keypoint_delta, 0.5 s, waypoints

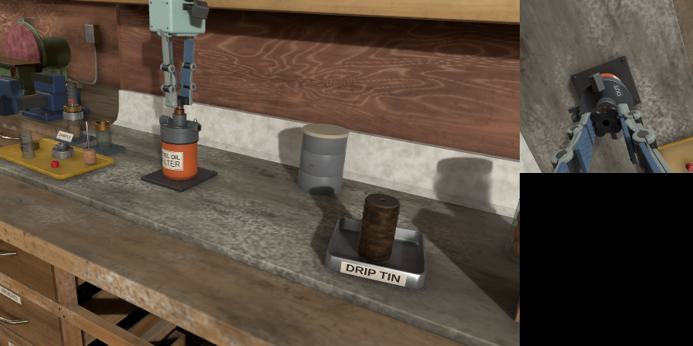R -157 161 864, 0 100 0, -57 0 -82, 30. Base. Camera 342, 2 35 94, 100 -6 0

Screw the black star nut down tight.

R501500500490500469511500531 B500500500
